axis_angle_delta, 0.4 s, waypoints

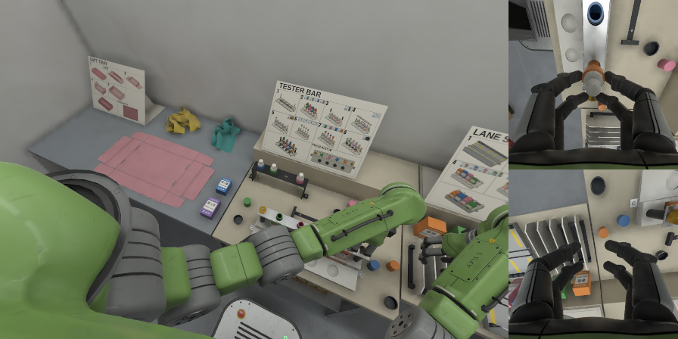R 468 -392 195, 1 0 -100, 14 99 1, 34, tips 18 -25 147, 18 25 147, -18 24 147, -18 -24 147. L 442 -179 178, 0 0 -100, 100 -1 0, 29, tips 19 22 147, 18 -23 147, -18 -15 145, -18 13 145. Base. Camera 102 27 856, 55 24 -80, 40 -92 0

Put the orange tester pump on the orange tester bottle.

right position: 0.0 0.0 0.0; gripper: 3.4; thumb: 0.0 0.0 0.0; index: 0.0 0.0 0.0; middle: 0.0 0.0 0.0; ring: 0.0 0.1 0.0
left position: 0.0 -0.1 -2.0; rotation: -0.75 -0.50 -0.44 0.8; gripper: 1.3; thumb: 0.0 -0.5 -0.2; index: 0.0 0.7 -0.2; middle: 0.0 0.0 0.0; ring: 0.0 0.0 -0.1
base: 0.0 0.0 0.0
